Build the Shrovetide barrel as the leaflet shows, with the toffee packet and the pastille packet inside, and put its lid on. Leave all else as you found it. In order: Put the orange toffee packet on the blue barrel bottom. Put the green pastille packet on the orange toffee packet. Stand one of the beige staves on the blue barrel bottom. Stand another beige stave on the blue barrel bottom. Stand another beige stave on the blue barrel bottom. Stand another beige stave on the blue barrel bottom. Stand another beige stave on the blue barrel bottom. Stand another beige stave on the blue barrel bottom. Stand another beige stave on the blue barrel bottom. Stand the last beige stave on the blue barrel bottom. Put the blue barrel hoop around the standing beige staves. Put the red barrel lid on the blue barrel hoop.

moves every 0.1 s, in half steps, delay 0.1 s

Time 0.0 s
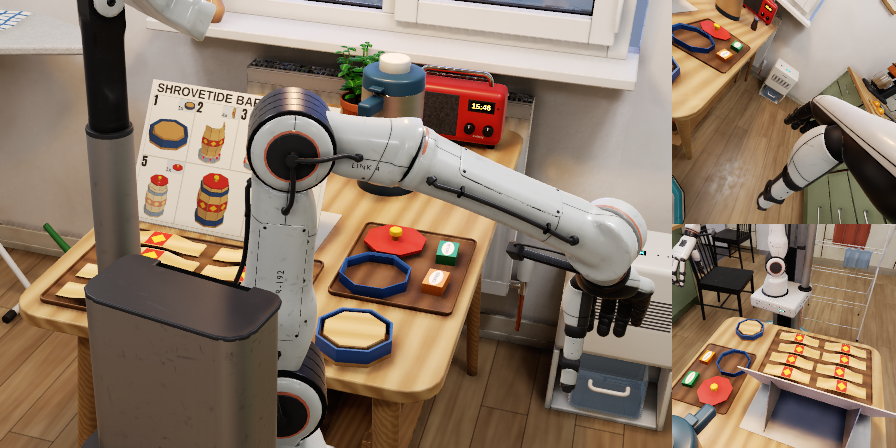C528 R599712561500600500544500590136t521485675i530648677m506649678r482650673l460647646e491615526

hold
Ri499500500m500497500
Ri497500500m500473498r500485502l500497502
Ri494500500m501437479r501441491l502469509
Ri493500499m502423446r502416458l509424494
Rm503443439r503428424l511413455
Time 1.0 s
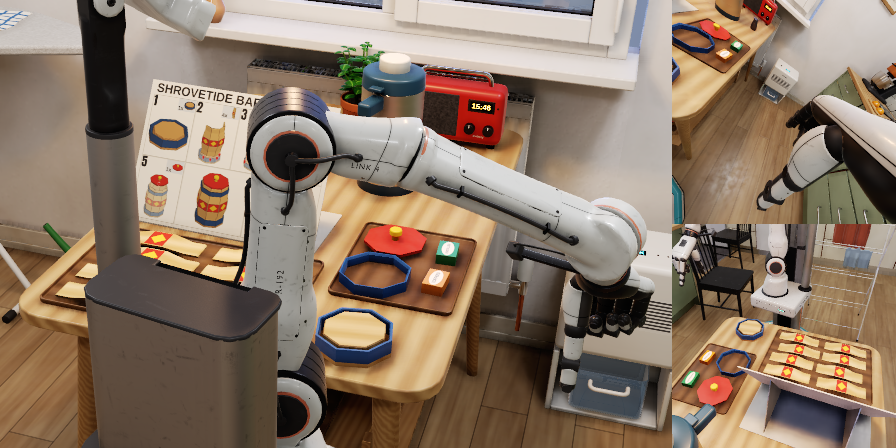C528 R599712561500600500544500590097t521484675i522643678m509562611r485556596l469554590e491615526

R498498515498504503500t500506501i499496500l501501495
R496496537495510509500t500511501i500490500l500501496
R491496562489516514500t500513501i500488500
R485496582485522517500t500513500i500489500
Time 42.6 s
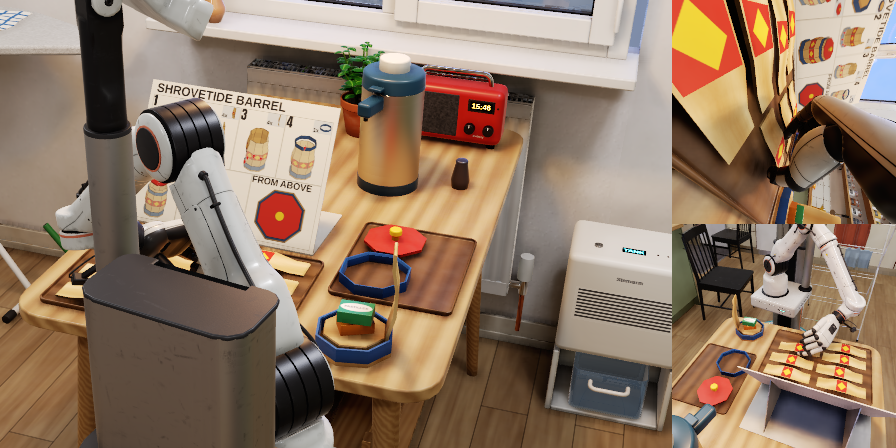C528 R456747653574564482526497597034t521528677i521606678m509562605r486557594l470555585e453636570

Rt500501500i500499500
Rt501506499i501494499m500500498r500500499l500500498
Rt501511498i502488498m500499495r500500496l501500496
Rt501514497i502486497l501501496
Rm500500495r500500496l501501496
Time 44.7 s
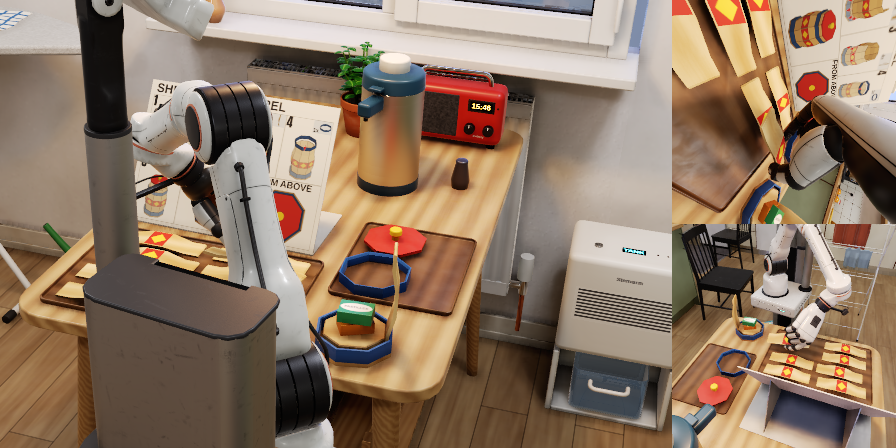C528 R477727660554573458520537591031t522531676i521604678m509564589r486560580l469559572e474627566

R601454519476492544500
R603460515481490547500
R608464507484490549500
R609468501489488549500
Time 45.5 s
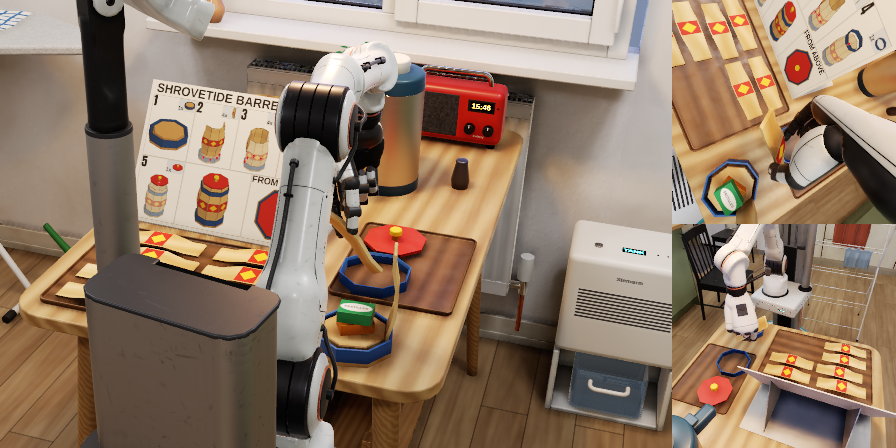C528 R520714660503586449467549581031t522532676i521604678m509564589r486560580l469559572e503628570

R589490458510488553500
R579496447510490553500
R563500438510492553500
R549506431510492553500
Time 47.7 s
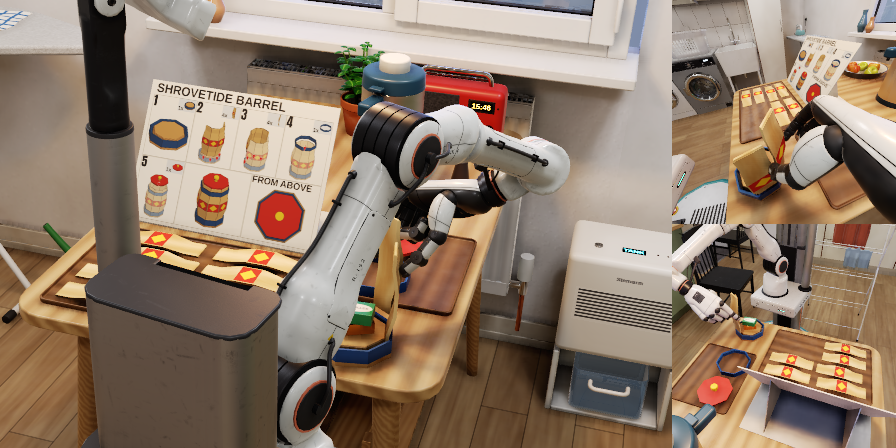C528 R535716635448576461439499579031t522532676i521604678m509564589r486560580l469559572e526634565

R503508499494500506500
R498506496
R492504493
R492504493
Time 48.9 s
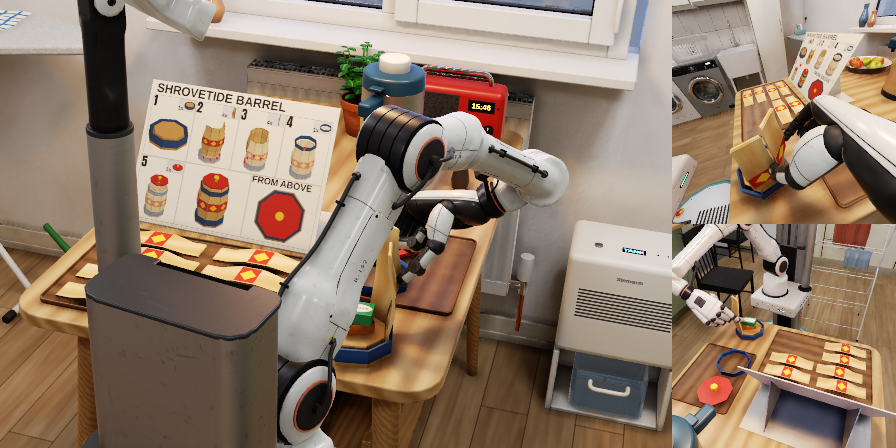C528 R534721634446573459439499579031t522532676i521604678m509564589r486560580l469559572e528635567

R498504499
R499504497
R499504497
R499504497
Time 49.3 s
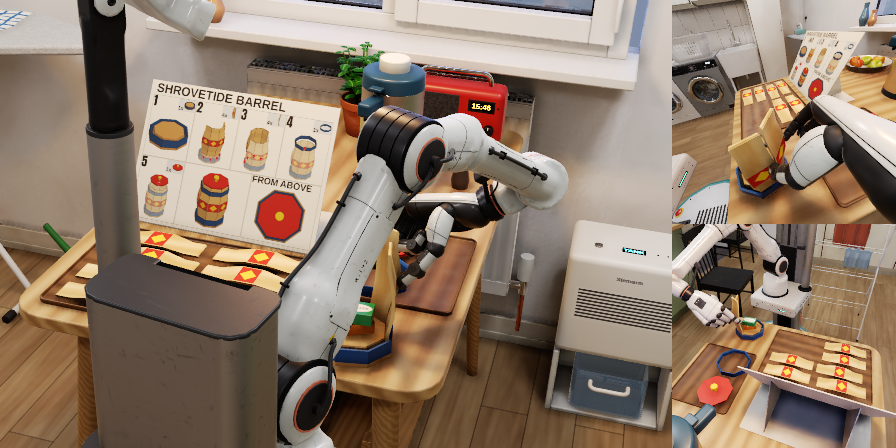C528 R534722634446573459439499579031t522532676i521604678m509564589r486560580l469559572e528636567

R498506499
R500508500
R499506497
R499506497
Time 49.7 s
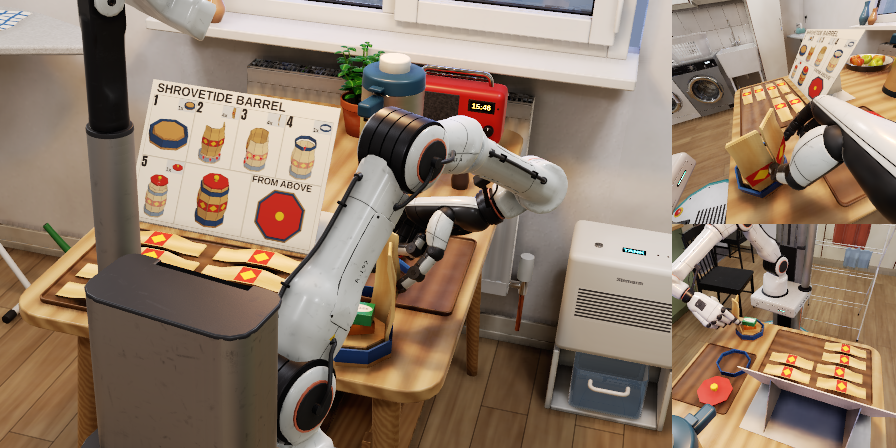C528 R534724634446573459439499579031t522532676i521604678m509564589r486560580l469559572e528636567

hold
R500502500
hold
hold
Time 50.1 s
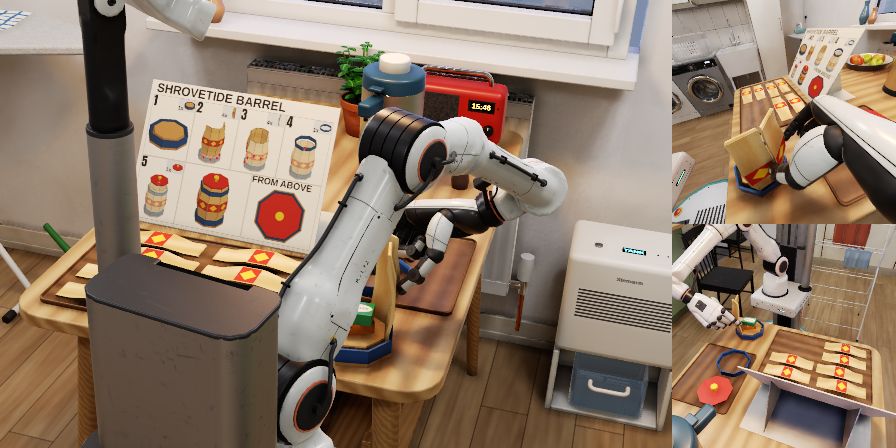C528 R534725634446573459439499579031t522532676i521604678m509564589r486560580l469559572e529636568

hold
R499500497t501506499i501492499
R499504497t501500500i500499500
R500504500t500499500i500501500
R503502502t500499500i500502500
R520492514t500498500i500502500
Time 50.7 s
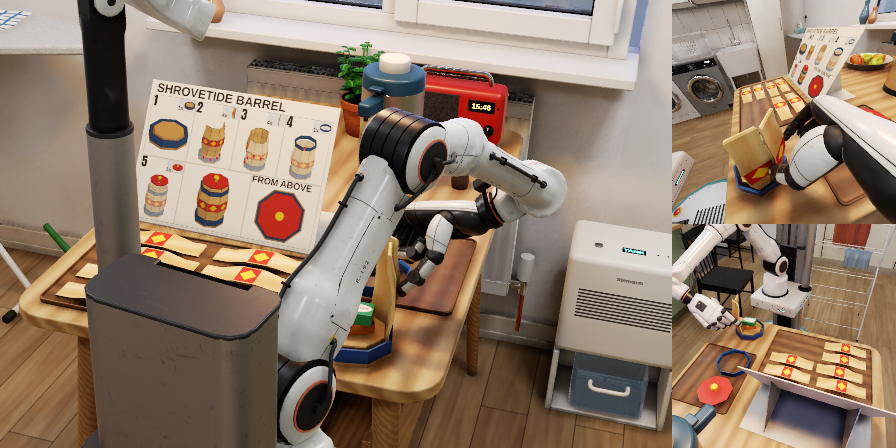C528 R534725634446573459439499579034t522530677i521605678m509564589r486560580l469559572e529637568

R537484527499502495500t500498500i500503500
R547484531492508474500t500496500i500502500m500499505r500499502l501498503
R546486528487514455500i500501500m500499508r500499505l500498505
R544488524487518448500t499498500m500499508r500499505l501497509
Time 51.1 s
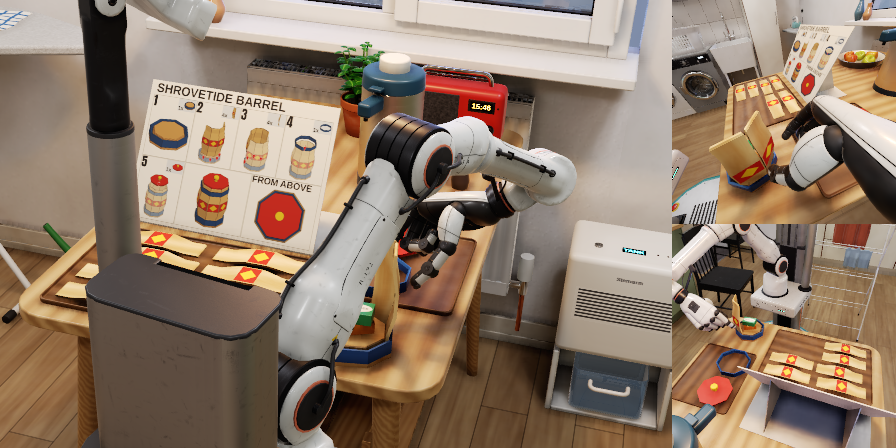C528 R543723639453578458443510581037t522527677i521608678m509563592r486559581l469558573e529638569

R544492524489520444500m500500509r500498509
R544494524490520443500m500499508l500500504
R544494524493520442500r500499506l500500502
R547496523494520440500m500499503l500500502
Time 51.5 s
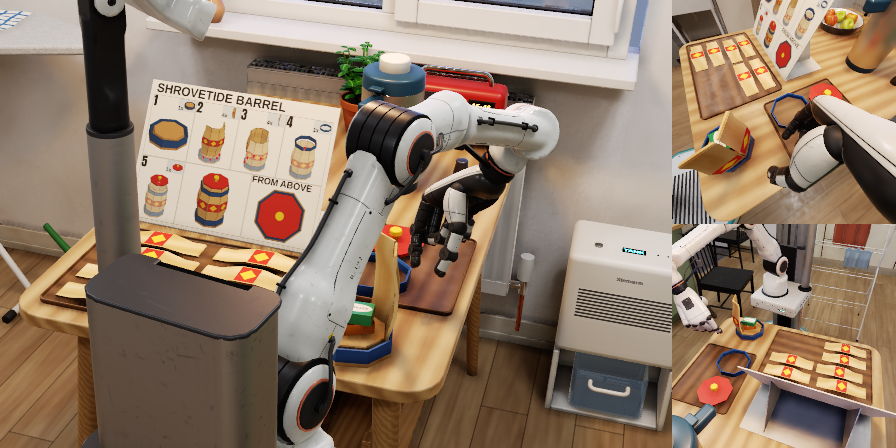C528 R554723645480587454465537586038t521526677i521608678m509562603r486557590l469556581e521632567

R548498522496522441500m500500502r500500503l501499503
R548500522500522442500
R550502521501520440500
R553502520503518441500
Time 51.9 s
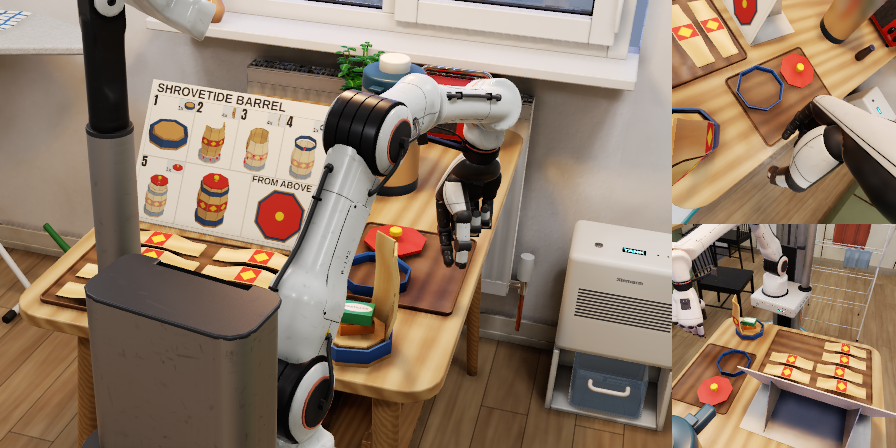C528 R567723650508587452498548588038t521526677i521608678m509562605r486557594l470555584e513628565

R558504521507518441500
R559504519513516440500
R561506518515514441500
R562506517517510445500
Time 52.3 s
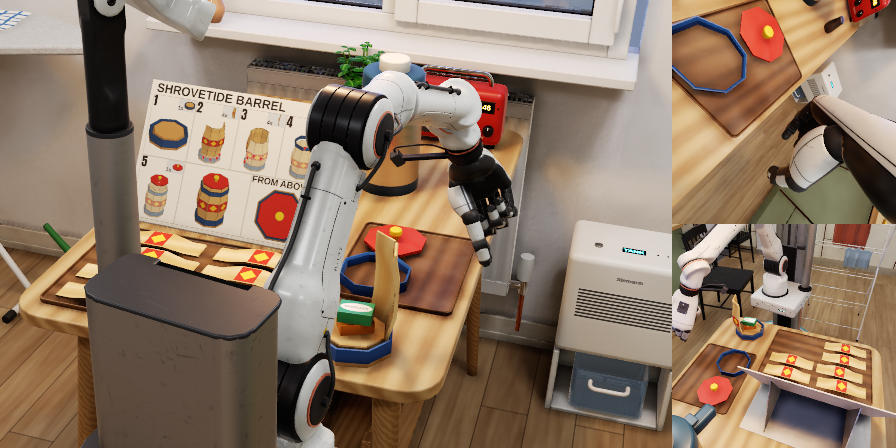C528 R581724654536580453530537588038t521526677i521608678m509562606r486557594l470555584e509627566

R563506515519506449500
R558506512521502454500
R551508512518500462500
R541506509516498470500
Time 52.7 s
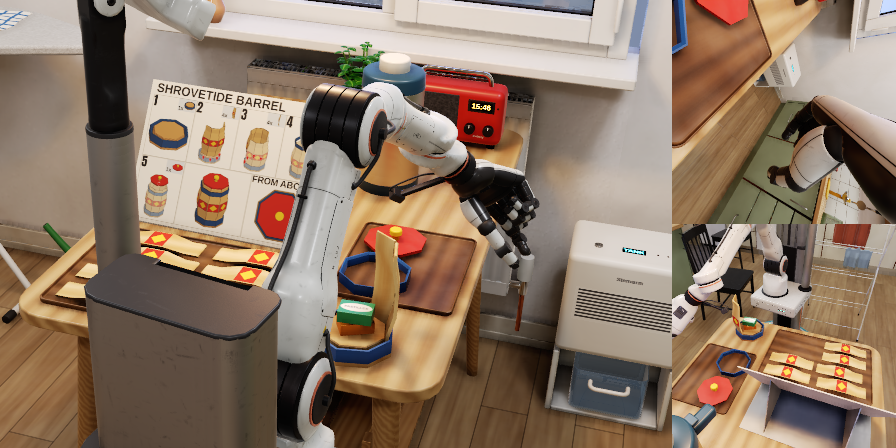C528 R596725658559570461544512589038t521526677i521608678m509562606r486557594l470555584e508628567

R534504506514496476500
R518502501508496486500
hold
hold
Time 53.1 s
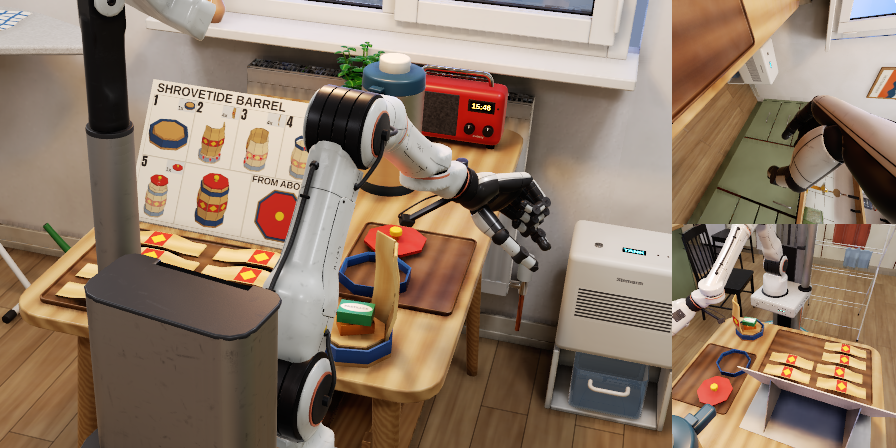C528 R603725660569565467544499590038t521526677i521608678m509562606r486557594l470555584e509629568

hold
R501498498
hold
R501498498
R503496499
hold
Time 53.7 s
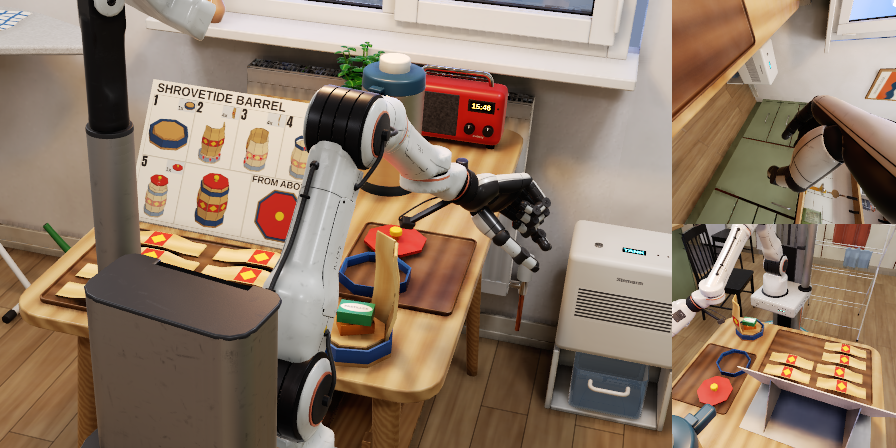C528 R603725660569564467544499590038t521526677i521608678m509562606r486557594l470555584e509629568

hold
hold
B499502500
B497507502
R498498496501500498500 B493515503
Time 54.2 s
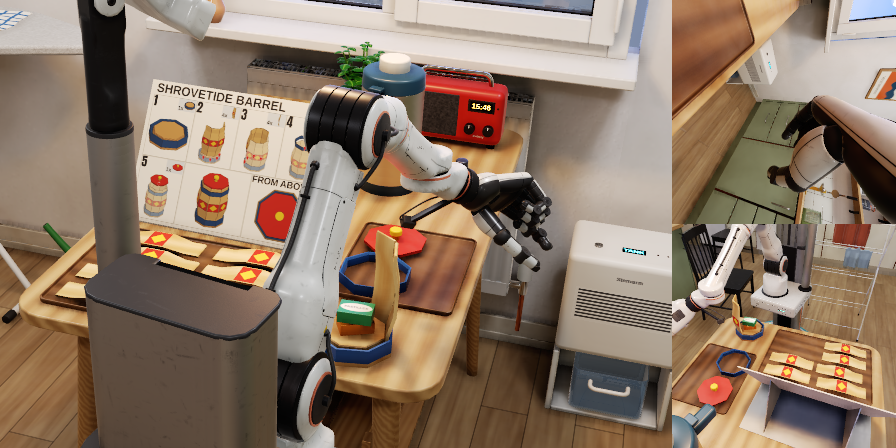C528 R603725660569565467544499590038t521526677i521608678m509562606r486557594l470555584e508629568

B490523505
B486532507
B482539509
B479546510
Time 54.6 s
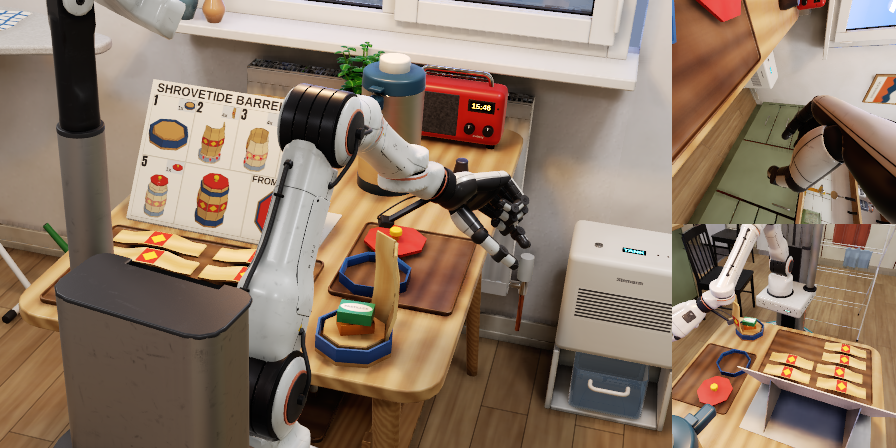C528 R588726662570564469542499591038t521526677i521608678m509562606r486557594l470555584e492629569

B477551511
R500498500 B475556512
B473559513
B472561514
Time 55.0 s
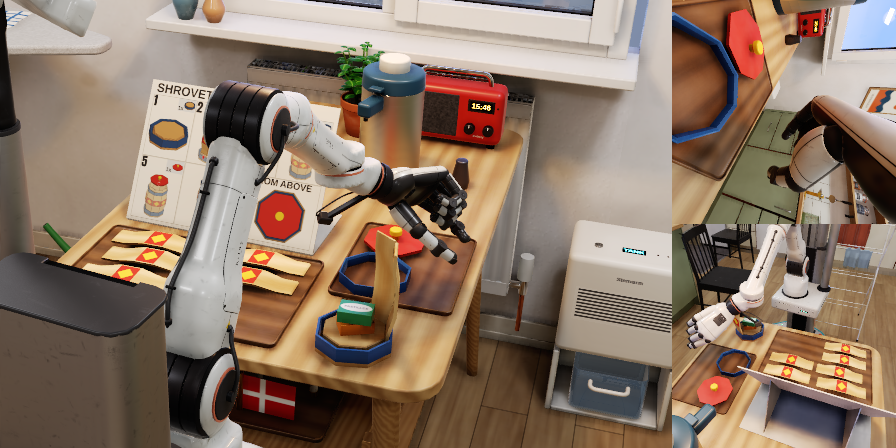C528 R557725667571564471539499592038t521526677i521608678m509562606r486557594l470555584e464629570

B472562514
B472562514
B471563514
B472561513
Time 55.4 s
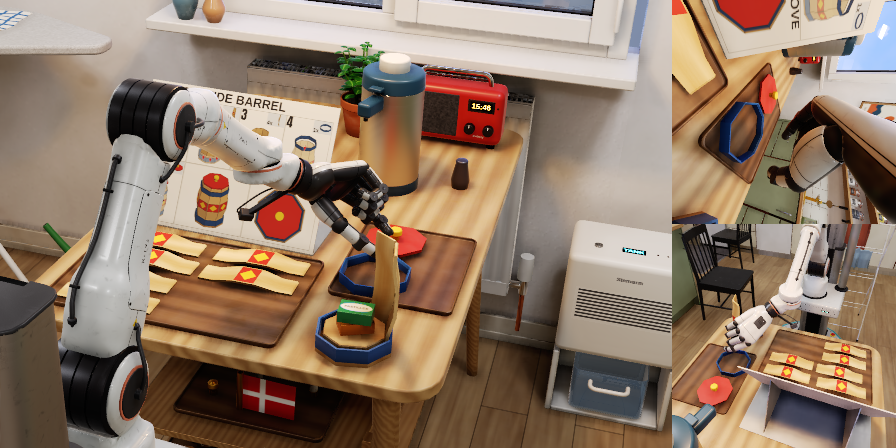C528 R521725670572564474535499594038t521526677i521608678m509562606r486557594l470555584e432629569

B474558513
B477552512
B479547510
B481541509
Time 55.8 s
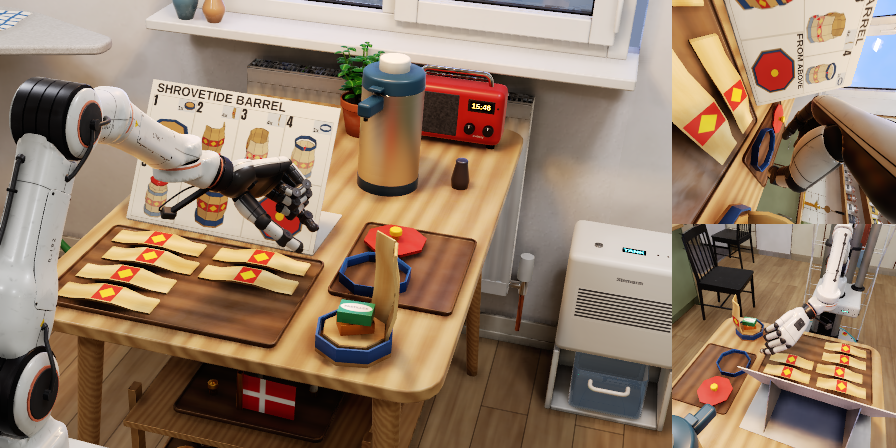C528 R488725672573564477531499595038t521526677i521608678m509562606r486557594l470555584e404629568

B484534508
B488527506
B492519504
B495510502
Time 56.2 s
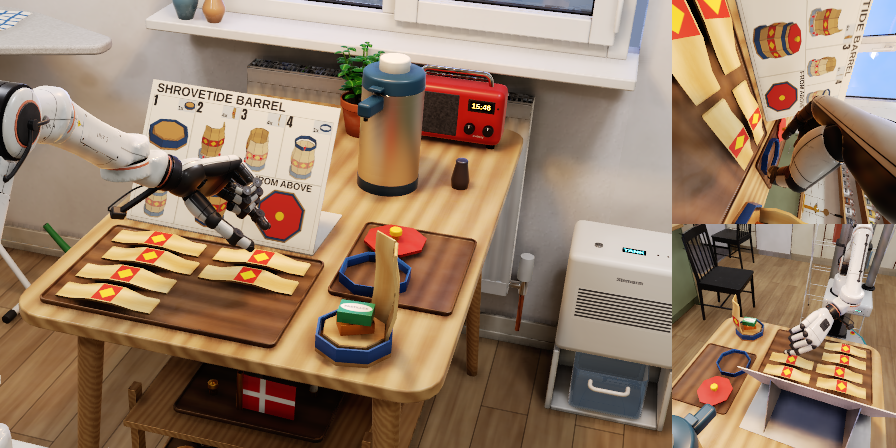C528 R469725672574564478529498596038t521526677i521608678m509562606r486557594l470555584e390629567

hold
hold
hold
hold
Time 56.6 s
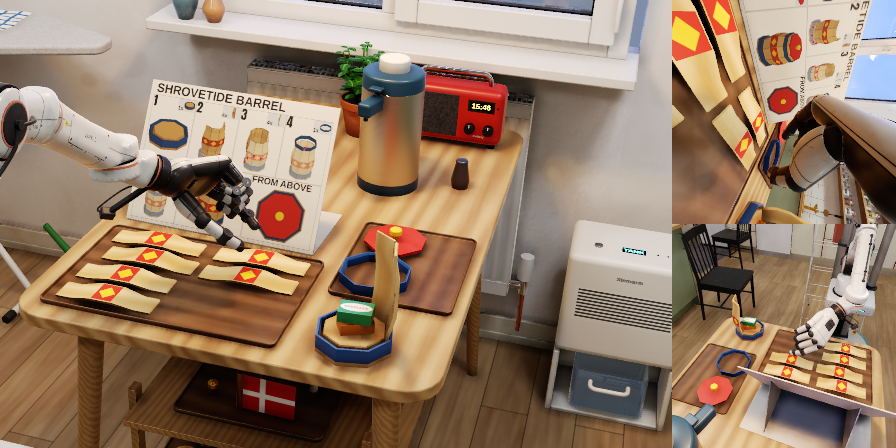C528 R467725672574564479529499596038t521526677i521608678m509562606r486557594l470555584e389629566

R508512495
R513528494
R513542494500502500500
R508544495
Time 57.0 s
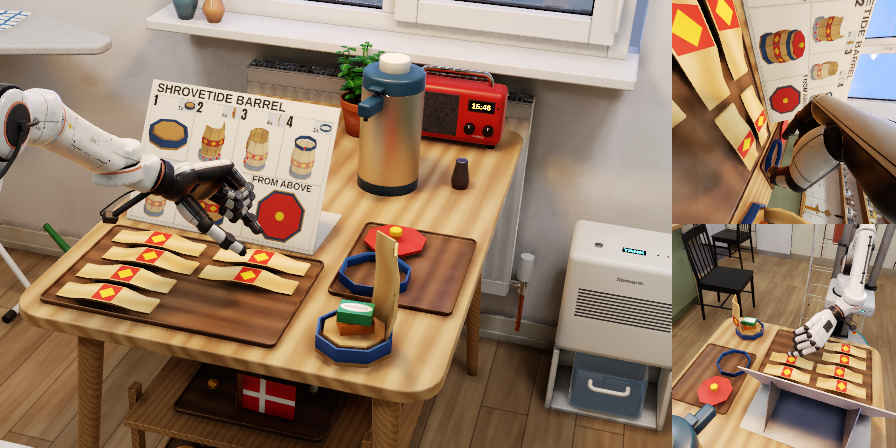C528 R469730671573564478530499596038t521526677i521608678m509562606r486557594l470555584e390630569

R505540496
R501532498
R498518499
hold
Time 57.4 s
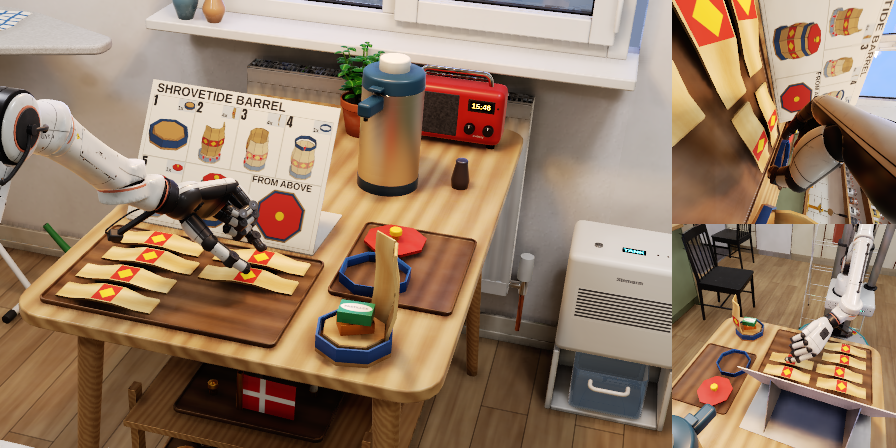C528 R470738671573564478530499595038t521526677i521608678m509562606r486557594l470555584e391633572

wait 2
R501498498
hold
R495506497
R483522494503496499500
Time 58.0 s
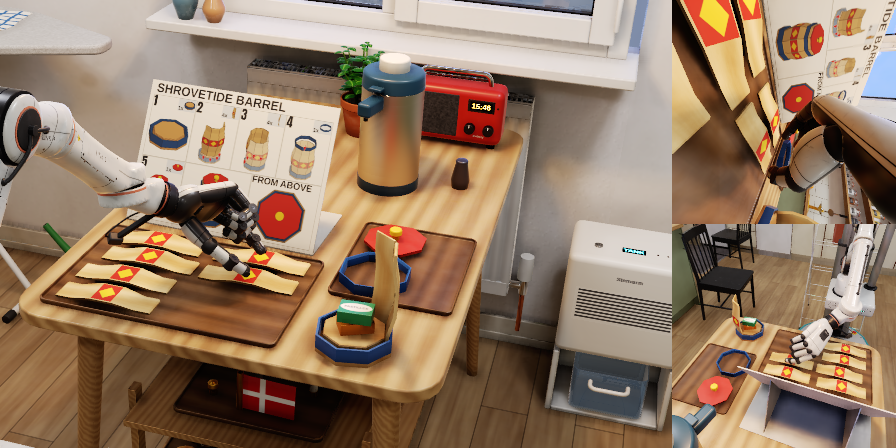C528 R470739671573564478530498595038t521526677i521608678m509562606r486557594l470555584e391633572

R480530495
R490524497
R499516497
R501510498
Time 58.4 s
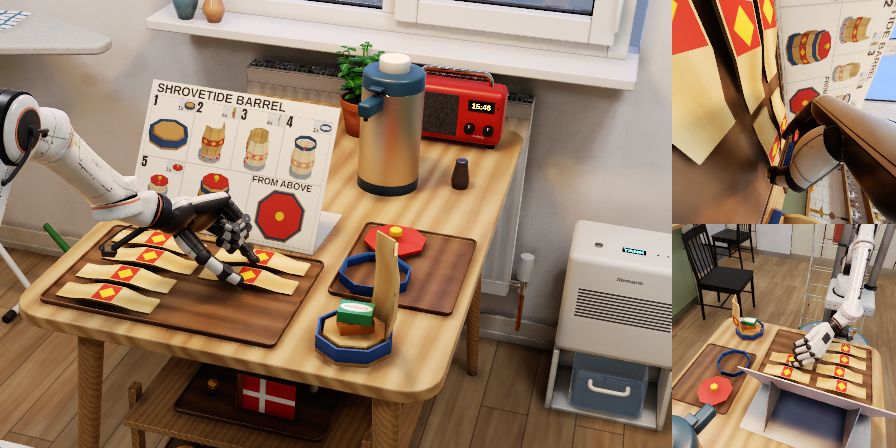C528 R467744670574564480528497596038t521526677i521608678m509562606r486557594l470555584e391634573

R500504496
R498500492
R497498486
R497498486
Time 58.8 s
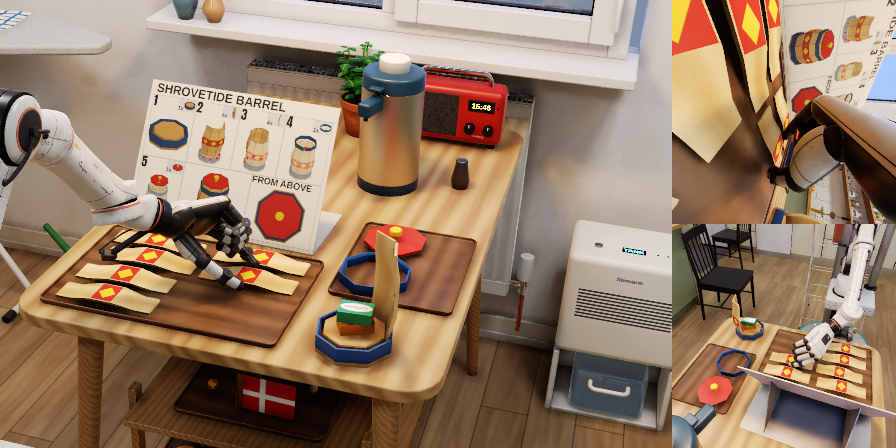C528 R467745669574564480528497596038t521526677i521608678m509562606r486557594l470555584e391634573

R498500492
R500502500i500499500
R502504504
R502508501
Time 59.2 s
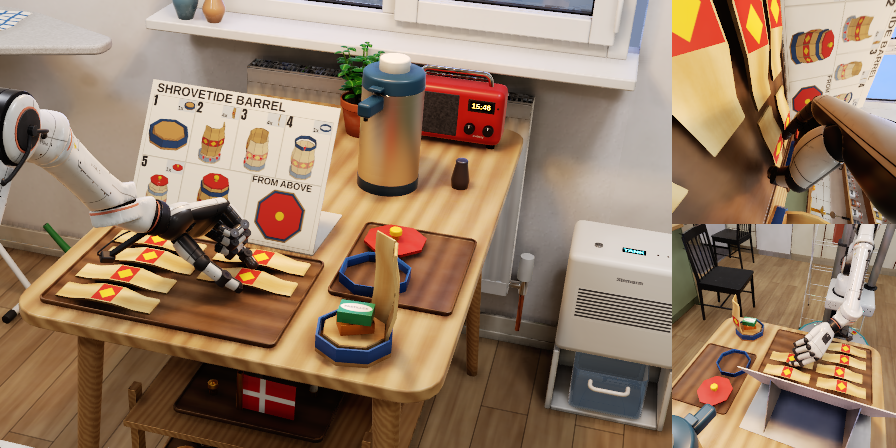C528 R467746669574564480528497596038t521526677i521608678m509562606r486557594l470555584e391634573

R501508498
hold
hold
hold
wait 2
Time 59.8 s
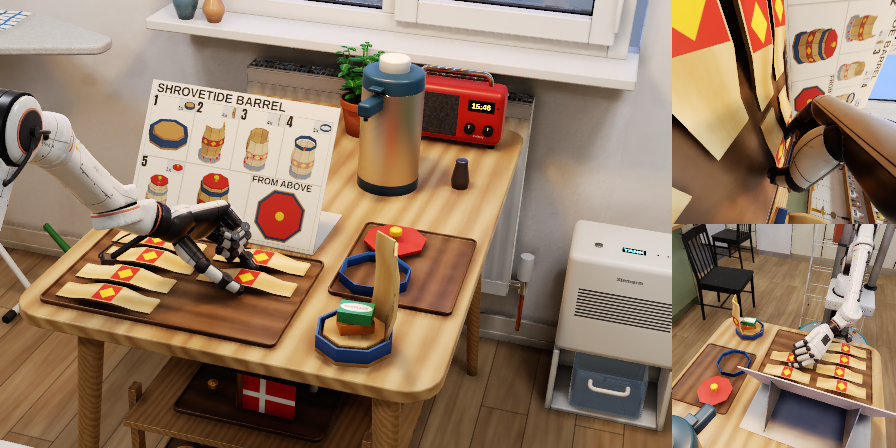C528 R467747669574564480528497596038t521526677i521607678m509562606r486557594l470555584e391634574

R497498498
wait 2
R501498498
hold
Rt500503500i500496500
Rt500506500i500494500
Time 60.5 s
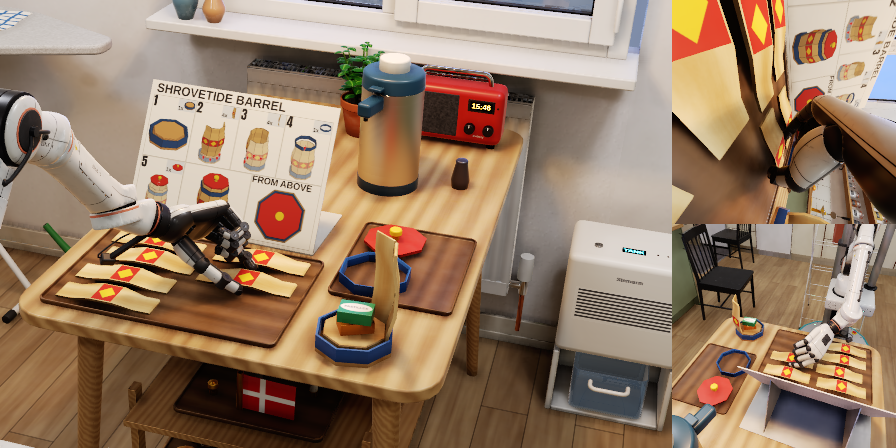C528 R466747669574564480528497596037t521526677i521607678m509562606r486557594l470555584e391634574

Ri500494500
Rt500505500i500498500
Ri501494499m500500499r500500499
Rt501509499i501489498m500500496r500500496l501501497
Rt502513498i502484497m500499495l501501496
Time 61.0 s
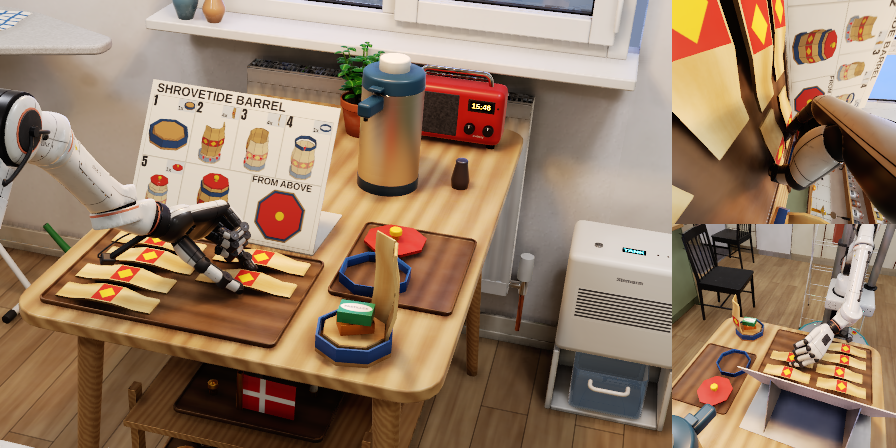C528 R466747669574564480528497596032t521529677i522604678m509562605r486557593l470555584e391634574

Rt501514497i501486497m500500495r500500496
Rt501515497i501485497m500500495r500500496l501501496
Rm500500495r500500496
Rm500500496r500501496l500501497
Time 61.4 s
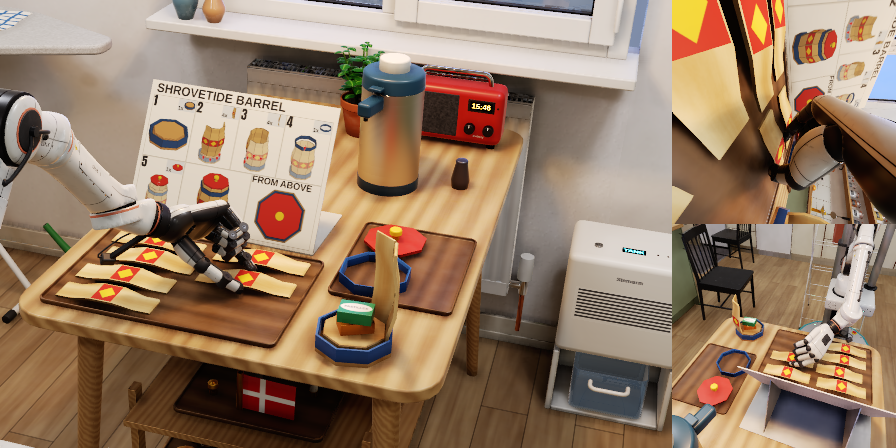C528 R466747669574564480528497596031t521530677i521602678m509562598r486557588l470557579e391634574

Rm500500496r499501496l500501497
Rm500500496r499501496l500501497
R501496498
R502474497499500502500m500501496r500501497l500501497
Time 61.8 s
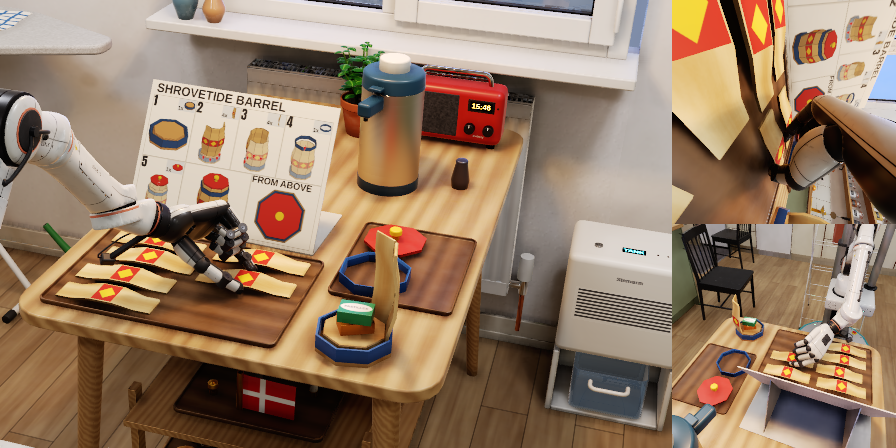C528 R466747669574564480528497596031t521530677i521602678m509562593r486558583l470558575e391634574

R508446495496500502500
R524428491490500505500
R541428487482498510500m500502499r499502499
R548426489481496512500
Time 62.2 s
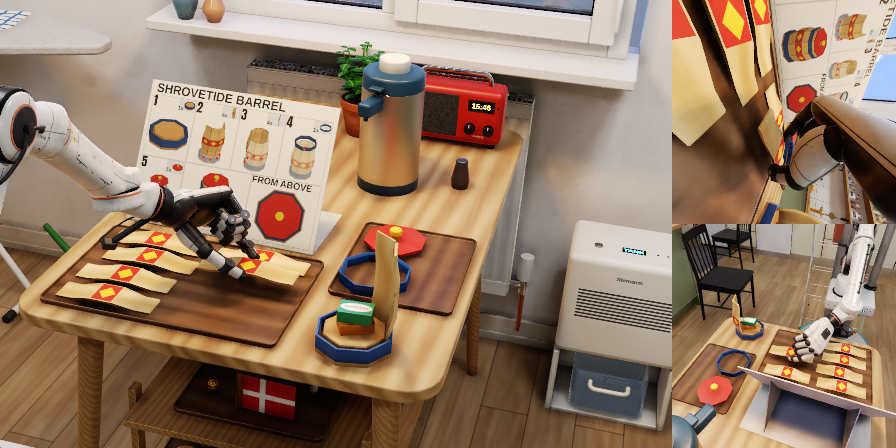C528 R470736667572565476528504596031t521530677i521602678m509563590r486558581l469559573e391630568

R547424491485492514500
R547424488486488515500r500502499
R550428483488486516500
R555426479491484515500
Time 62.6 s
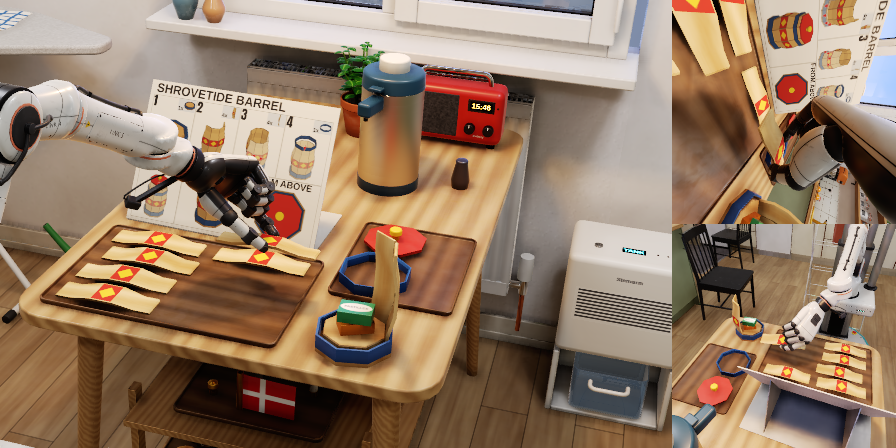C528 R480720665568569473520518596032t521530677i521602678m509564589r486561580l469559573e395627562

R555428475493484515500
R557428471498482515500
R558430465500480516500
R564430457502478515500
